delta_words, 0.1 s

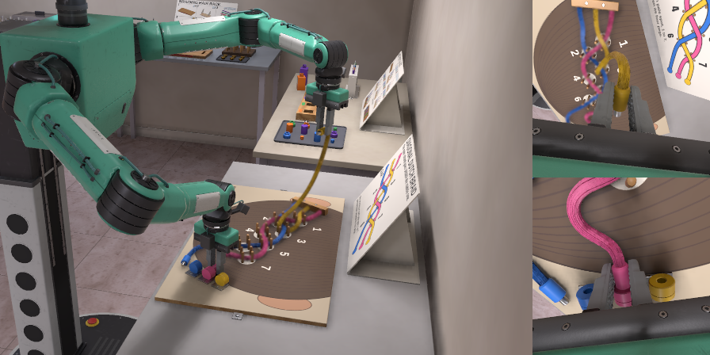R -91 863 1283, 0 100 0, 82 0 -58, 18. L 186 565 1537, 1 100 0, 76 0 -65, 17. Base. Camera 882, 2 42 91, 100 -5 0

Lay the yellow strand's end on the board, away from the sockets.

R up 7 away 1 tipaway 0 open 10 L left 22 up 15 near 6 ccw 1 close 17 B500500500
